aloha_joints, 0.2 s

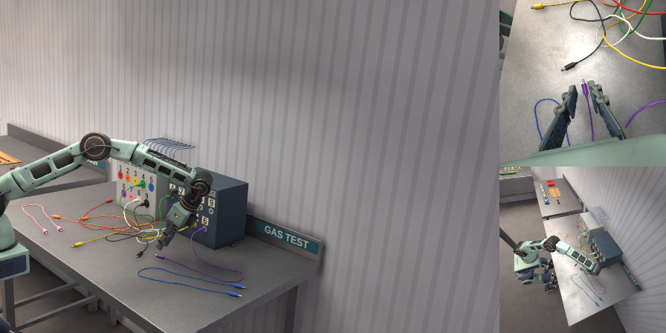R joints 31 56 -19 58 29 96 -157, 487 -285 66, -14 48 -86, 96 29 1, 26. Torso joints 297. Base. Camera -485 -1447 741, 75 62 -24, 65 -76 8
[0.548, 0.974, -0.327, 1.017, 0.512, 1.671, -2.742, 0.19, 0.297, 0.000, 0.000, 0.000]

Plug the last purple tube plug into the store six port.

[0.550, 0.991, -0.323, 1.018, 0.513, 1.653, -2.744, 0.19, 0.297, 0.000, 0.000, 0.000]
